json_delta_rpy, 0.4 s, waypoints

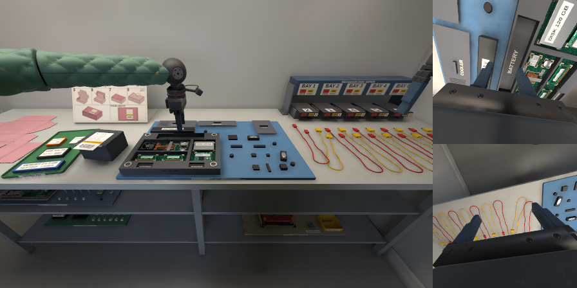R 525 -510 1104, 0 0 -100, 0 100 0, 110. L 775 148 934, -1 0 -100, -100 0 1, 51. Head 0 33. Camera 148 -2 1256, 83 0 -56, 0 -100 0

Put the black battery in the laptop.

{"right": {"position": {"x": -0.3, "y": -0.8, "z": -0.7}, "rotation": {"roll": 0.0, "pitch": 0.0, "yaw": -0.2}}, "left": {"position": {"x": 44.8, "y": 50.5, "z": -15.1}, "rotation": {"roll": 0.1, "pitch": -0.3, "yaw": -0.7}}, "head": {"pan": -0.3, "tilt": 0.0}}
